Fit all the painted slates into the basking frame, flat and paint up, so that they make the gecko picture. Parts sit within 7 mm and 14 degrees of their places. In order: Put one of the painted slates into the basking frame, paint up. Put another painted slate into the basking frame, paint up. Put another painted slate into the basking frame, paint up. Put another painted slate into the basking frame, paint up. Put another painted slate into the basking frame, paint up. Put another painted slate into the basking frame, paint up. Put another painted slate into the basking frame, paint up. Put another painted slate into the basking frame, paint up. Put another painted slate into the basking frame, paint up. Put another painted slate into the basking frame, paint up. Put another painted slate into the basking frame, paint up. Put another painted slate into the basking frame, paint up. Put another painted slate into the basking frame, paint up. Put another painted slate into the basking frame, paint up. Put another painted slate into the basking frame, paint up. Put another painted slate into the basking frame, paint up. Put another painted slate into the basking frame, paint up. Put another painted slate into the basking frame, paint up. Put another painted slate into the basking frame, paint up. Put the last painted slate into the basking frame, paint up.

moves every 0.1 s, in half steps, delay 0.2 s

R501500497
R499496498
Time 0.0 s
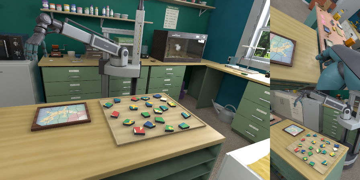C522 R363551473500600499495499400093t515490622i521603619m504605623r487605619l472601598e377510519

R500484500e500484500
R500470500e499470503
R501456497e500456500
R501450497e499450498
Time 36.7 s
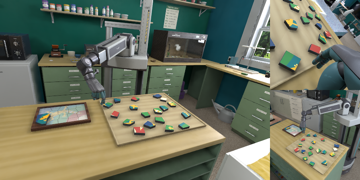C522 R456605455499600500581501442060t515510622i523585623m506584623r491532578l482532570e440550491

R535516520501490497500
R522520511501494497500
R509520504
R502514499
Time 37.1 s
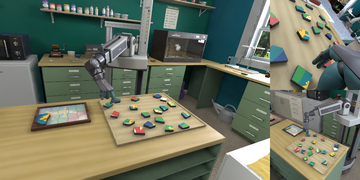C522 R467607461499600500587501451060t515510622i523585623m506584623r491532578l482532570e448552495

hold
hold
hold
hold
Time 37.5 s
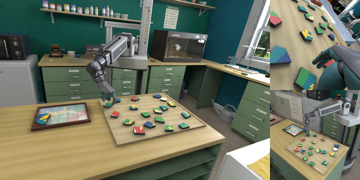C522 R468610462500600500588500452060t515510622i523585623m506584623r491532578l482532570e449554495

hold
R497500499
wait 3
R498518501500496500500t500503500i500495500m500496500
R497532504t500507500i500491500m500493500
R496532502500496500500t500510500i500489500m500490500
R498522501t500510500i500494500m500494500
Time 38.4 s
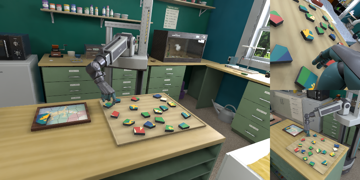C522 R468612462500600500588500453056t515511622i523582623m506582623r491532578l482532570e449555495

Ri500495500m500494500
Rt500495500i500501500m500499500
R499502498t500498499i500498500m500497499r500499498l501500499
Rt501504498i500496499m500495498r500499496l501499496
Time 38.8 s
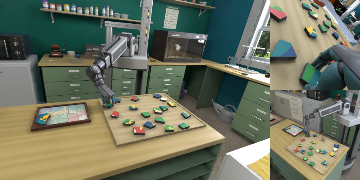C522 R467616463500600500589500454040t515519622i524574623m506574623r491532578l482532570e448559495

Rt501511498i499492499m500492498l502499496
Rr500499496l502499496
Rt500510499i500494500m500493499r500499496l502500496
R499496498t500511499r500499496l501499496
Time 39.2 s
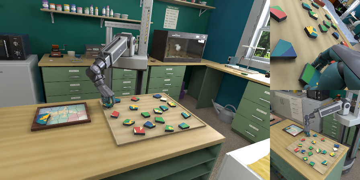C522 R467616463500600500589500454039t515518621i523572622m506571622r492531575l483531567e449559495

R497476499t500511498r500499496l501499496
R493454495500502500500r500499496l500499496
R471444475500510500500
R447450451500518500500t501511498r500499496l500500498
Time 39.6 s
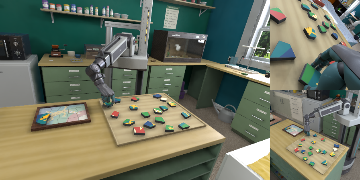C522 R467613463500600500589500454038t515518622i524571623m507571623r492529571l484530561e448557495

R427468432500524500500
R416486425500526500500i499494499r500500496l501501499
R412498420500528500500
R411500418500528500500
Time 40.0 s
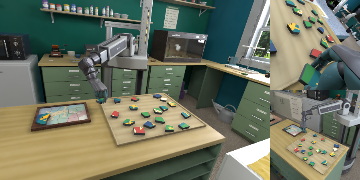C522 R456604452500600500582500442038t515518622i524571623m507571623r492528567l483530558e441550489

R414500419500528500500r500500497l500500499
R413500422499528503500
R413502422499530503500
R413502422498530501500
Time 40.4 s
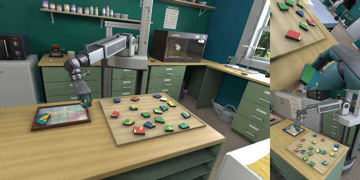C522 R437604436501600501569500427038t515518622i524571623m507571623r492529565l483531556e427550477

R417500426497528499500
R422500431495526498500
R432502441490522498500
R442504447488520495500
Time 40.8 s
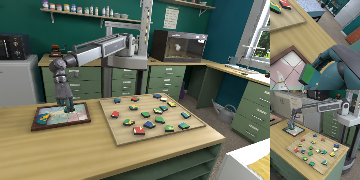C522 R419604421501600500553499415038t515518622i524571623m507571623r492529565l483531556e414551466

R453508459488516495500
R462514468490512498500
R479518482493508499500
R491520491
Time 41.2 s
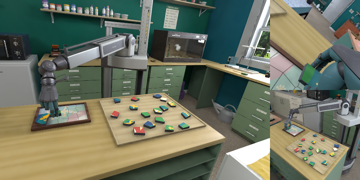C522 R408605411504600493541491409038t515518622i524571623m507571623r492529564l483531556e404553460

R498514496
R499506498498500501500
hold
hold
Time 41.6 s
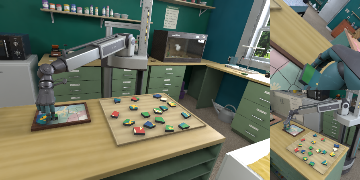C522 R406608409504599490539489408038t515518622i524571623m507571623r492529564l483531556e402557459

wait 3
R503498501
hold
hold
R499500498
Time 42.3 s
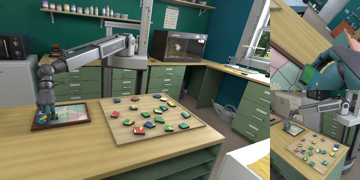C522 R406608409504599489539489408038t515518622i524571623m507571623r492529564l483531556e402557459

hold
R500502500
R500506500
R499510498
R499512498501500497500
R500512500
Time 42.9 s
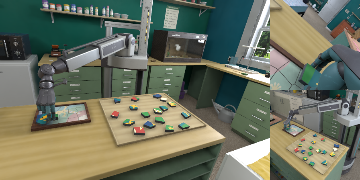C522 R406609409504599489539489408038t515518622i524571623m507571623r492529564l483531556e402558459

R500512500
R499512498
R499512498t502511498m499493498r500500498
R498508496
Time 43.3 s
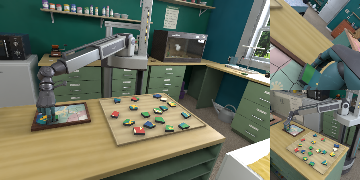C522 R406611409505599490538488408038t515518622i524571623m507571623r492529564l483531556e402560459

R494504494
hold
hold
hold
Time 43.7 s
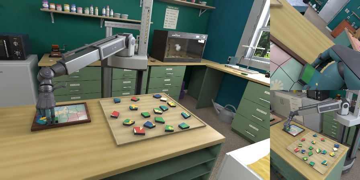C522 R405613408505599490538489408038t516518622i524571623m506571623r492529564l483531556e401562458

R502502499500496500500t500507499i500497500m500497499r500500499
R502504499500494500500t500501500i500499500m500499500r500500499
Rt500499500i500501500m500501500r499500500
Rr499500500
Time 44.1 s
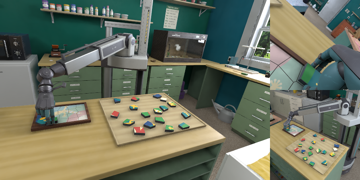C522 R405613408505599490539488409038t516518622i524571623m506571623r492529564l483531556e401562458

Rt500499500i500501500m500501500r500500499
Rt500499500i500501500m500501500r501500500
R499498498t500495500i500504500m500504500
R499494498t500492500i500510500m500510500r500500504l500499505
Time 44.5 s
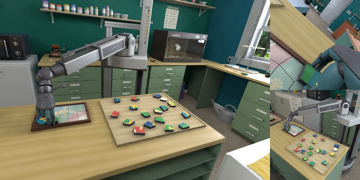C522 R405614408505599490541489409042t516516622i524573623m506572623r492528564l483531556e400562458

R504478498503502501500t499494500m500510500r499501509l499500508
R513462500506504503500t499498500
R547462502510510506500t499502500r499501504l500502508
R579472503513516507500i500501500r499502505l500502507
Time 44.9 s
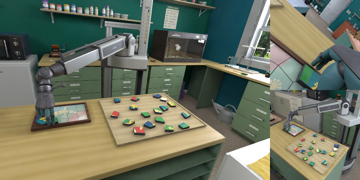C522 R405612408505599490540489409057t516509622i524581623m506581623r492529569l483530560e401560457

R600486505512522505500r500501503l500501503
R609494505509524504500r500501503l500501502
R610500507505526502500l500501502
R613500508503526501500
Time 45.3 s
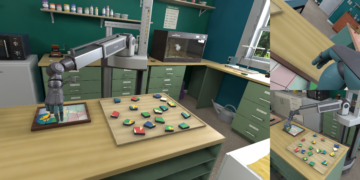C522 R419606409501600498531498405057t515511622i524583623m506584623r491531577l482532568e417553457

R611500508500526500500
R611500508500526500500l500500501
R611500508500526500500l500500501
R610500507500526500500
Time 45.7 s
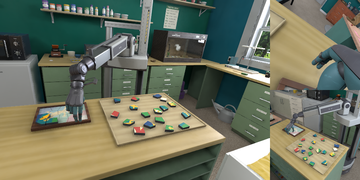C522 R442606410500600501512501401057t515511622i524584623m506584623r492531578l482532570e442552461

R610500507500526500500
R608500508499526498500
R608500508499526498500
R608500508500526500500
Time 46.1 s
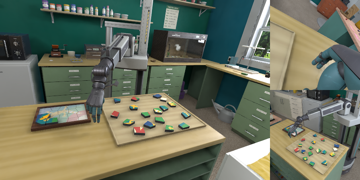C522 R466606412499600501493500400057t515511622i524584623m506584623r492531578l482532570e466551464

R610500507500526500500
R610500507499526498500
R610500507499526498500
R606500507500524500500
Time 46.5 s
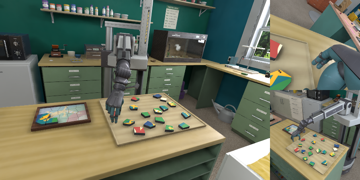C522 R489606413499600500475500403057t515511622i524584623m506584623r492531578l482532570e490551466

R601500507502524499500
R591500505502522499500
R580502505499520498500
R570504503499516498500
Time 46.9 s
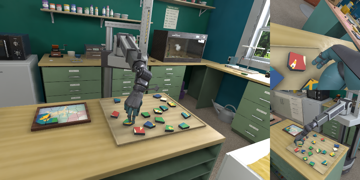C522 R511606415499600500458500409057t515511622i524584623m506584623r492531578l482532570e513552466

R556508504502512499500
R542514502502510499500
R523518501
R510520502500502500500
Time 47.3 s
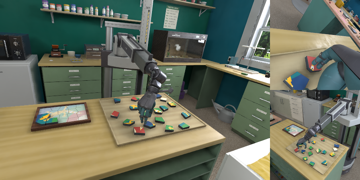C522 R527607416500600500447500415057t515511622i524584623m506584623r492531578l482532570e529552465

R502512499
hold
hold
hold
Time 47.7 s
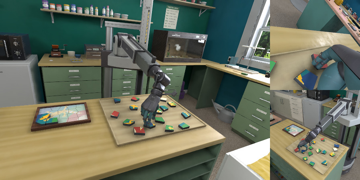C522 R530610416500600500445500417057t515511622i524584623m506584623r492531578l482532570e533556464

hold
hold
R496500500
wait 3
R497514499499502498500t500504500i500499500m500496500
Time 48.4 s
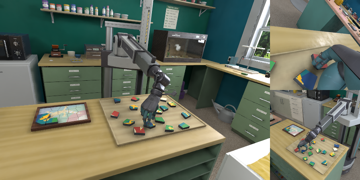C522 R530610416500600500445500417057t515511622i524584623m506584623r492531578l482532570e532555464

R496528502501504497500t500507500i500495500m500493500
R496530502t500510500i500492500m500490500
R497520499500502500500t500509500i500491500m500494500
R499508498i500491500m500494500
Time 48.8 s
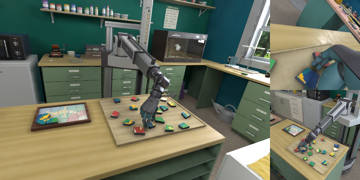C522 R530614417501600500443501418049t515516622i524580623m506578623r492531578l482532570e532558464

Rt500493500m500499500
Rt500496499m500497499r500500499
R497502499t501504498i499497499m500495498r500499497l501499498
Rt501513498i499493499m500491498r500499496l502499496
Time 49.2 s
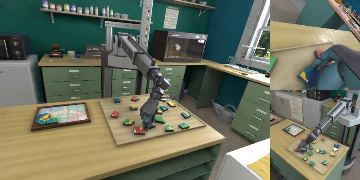C522 R530616417501600500443500418040t515517622i524571623m506574623r492531578l482532570e532560464

Ri499493499r500499496
Ri500493499m500492498r500499496l502500496
R499496498t500511498i500493499r500499496l501499496
R499478498r500499496l501499496
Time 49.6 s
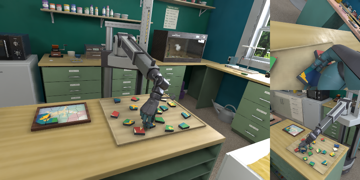C522 R530616417501600500443500418036t515519622i523569623m506570623r492530575l483531566e532560464

R493456499500498500500t500512497i499494499r500499496l501499496
R467444502500494500500r500499496l501500497
R436446503501488502500r500499496l500500497
R410462505500482500500t501512498r500499496
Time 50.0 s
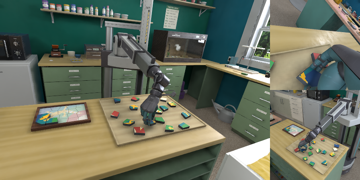C522 R529610417501600500444500417036t515518622i524568623m507570623r492529570l484530561e532556464

R395480507500478500500
R387492506500478500500r500500497l500501499
R387498506500478500500
R387500506500478500500
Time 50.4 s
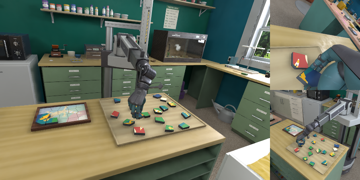C522 R510603418500600500455500411036t515518622i524568623m507570623r492528567l483530558e515549468

R387500506500476500500r500501498
R387500506500476500500
R387500506500478500500
R387500506500478500500
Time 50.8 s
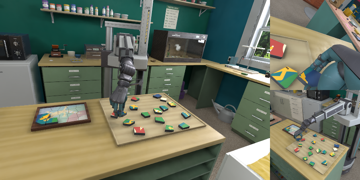C522 R487603419500600500471500404036t515518622i524568623m507570623r492528565l483531557e492549471

R387500506501478502500
R387500506501478502500
R387500506500478500500
R387500506500476500500
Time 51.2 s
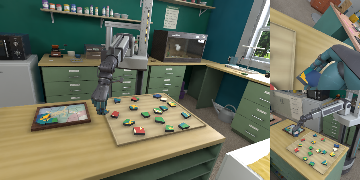C522 R464603421500600500487500401036t515518622i524568623m507570623r492529565l483531557e469549473

R387500506500476500500
R389500505501476502500
R389500505501478502500
R390500507498478501500
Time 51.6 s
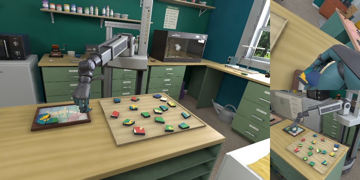C522 R440603423501600500503500400036t515518622i524568623m507570623r492529565l483531557e446549474

R390500507497478499500
R388500508490476498500
R388500508482476496500
R398502509479480495500
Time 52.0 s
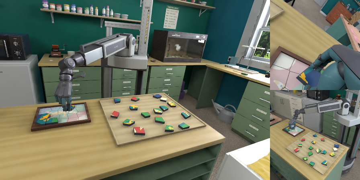C522 R417603424501600499520498402036t515518622i524568623m507570623r492529565l483531557e422550473

R404502508479482495500
R417502506481484494500
R428504505486486494500
R443508503488488495500
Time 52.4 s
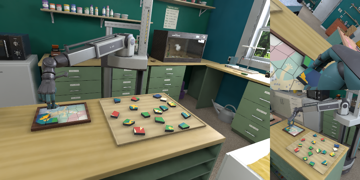C522 R396603426505599484533483407036t515518622i524568623m507570623r492529565l483531557e398554478

R456514503491490496500
R474518503494494497500
R488520499496498497500
R497514499
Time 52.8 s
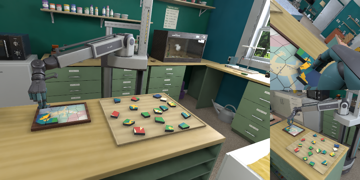C522 R385605427511597476540474412036t515518622i524568623m507570623r492529565l483531557e383558480

hold
R502500499500500500500
hold
hold
R504502498
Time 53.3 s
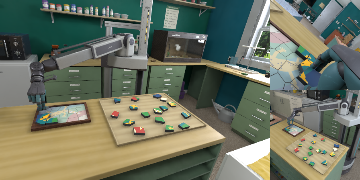C522 R384608427512596475540473413036t515518622i524568623m507570623r492529565l483531557e380562480

R504506495501498502500
R504508495
R501510497t502513497r499500498l501500500
R500512500
R500512500
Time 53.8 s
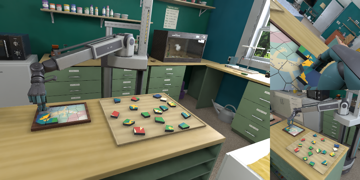C522 R385609426511596476541473413036t515518622i524568623m507570623r492529565l483531557e381563479

R500512500
R499510498
R500508496
R500504496
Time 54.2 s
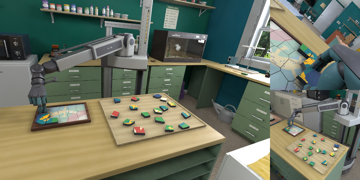C522 R385611426511596476541473413036t516518622i524568623m507570623r492529564l483531556e381565479

hold
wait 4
R502500499
Rt500512498m499493499
hold
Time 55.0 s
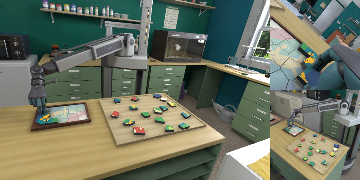C522 R385612426511596476541473413036t516518622i524568623m507570623r492529564l483531556e381566479

hold
hold
R499500498t500507499i500497500m500497499r500500499
R499502498500498500500t500501500i500499500m500499500r500500499l500500501
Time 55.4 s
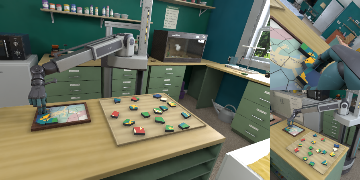C522 R385612426511596476541473413036t516518622i524568623m506570623r492529564l483531556e381566479

R499502498t500499500i500501500m500501500r499500500l499500500
Rr499500500l501500500
Rt500499500i500501500m500501500r500500499l501500500
Ri500502500m500501500r501500500
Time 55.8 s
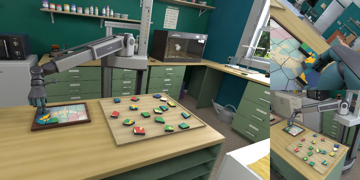C522 R385613426511596476542473413039t516516622i524569623m506571624r492528564l482531556e380566478

R500498500t500497500i500508500m500507500r500501506l500499505
R502494499t500494500i500511500m500510500l500500509
R504478498503498501500t500491500i500512500m500512499l500500506
R511464499508496502500t499490500i500512500m500511499r500502507l500500505
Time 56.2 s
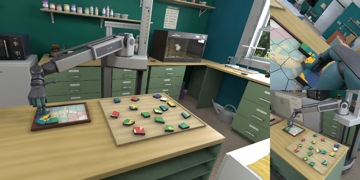C522 R385612426511596476542473413045t516515622i524574623m506575624r492529568l483530559e380566478

R542466502513488507500t499490500i500511499m500511499r500502507l500502507
R579478508516478509500i500508499m500508500r500501504
R602490513520472512500t500497500r499501503l500502505
R610494518520470512500t501500500
